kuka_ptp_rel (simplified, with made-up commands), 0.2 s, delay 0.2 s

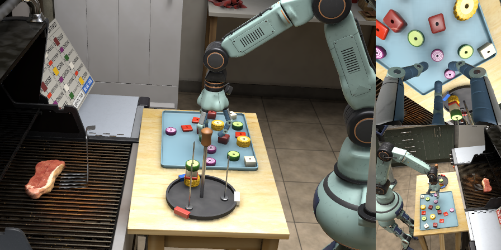R joints -11 12 109 -1 51 -123, 421 88 1027, 0 1 -100, -70 71 1, 47, tips 0 -32 146, 27 15 147, -27 16 147. Torso joints 281. Base. Camera 18 1499 1832, 28 -83 -47, -94 -35 6

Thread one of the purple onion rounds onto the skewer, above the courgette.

PTP_REL {A1 0.06, A2 0.01, A3 0.03, A4 0.01, A5 -0.04, A6 -0.06}
